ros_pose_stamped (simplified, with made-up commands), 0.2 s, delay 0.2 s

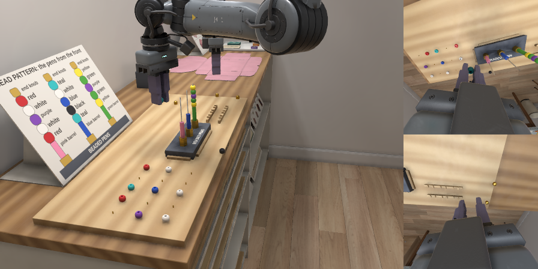R 301 -333 149, 0 0 -100, 22 -98 0, 26. L 364 98 194, 1 0 -100, -46 -89 -1, 15. Base. Camera 65 935 502, 21 -88 -42, -98 -21 -4
right_pose: {position: {x: 0.3005, y: -0.3330, z: 0.1494}, orientation: {x: 0.994, y: 0.109, z: 0.001, w: 0.001}}
right_gripper: {position: 0.0258}
left_pose: {position: {x: 0.3639, y: 0.0978, z: 0.1943}, orientation: {x: -0.971, y: 0.238, z: -0.004, w: 0.003}}
left_gripper: {position: 0.0148}
base: {forward: 0.0000, left: 0.0000, turn_left: 0.000}

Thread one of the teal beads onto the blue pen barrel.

right_pose: {position: {x: 0.3007, y: -0.3333, z: 0.1495}, orientation: {x: 0.994, y: 0.109, z: 0.001, w: 0.002}}
left_pose: {position: {x: 0.3359, y: 0.0175, z: 0.2108}, orientation: {x: -0.971, y: 0.238, z: -0.001, w: 0.001}}
left_gripper: {position: 0.0109}
base: {forward: -0.0001, left: 0.0000, turn_left: 0.000}
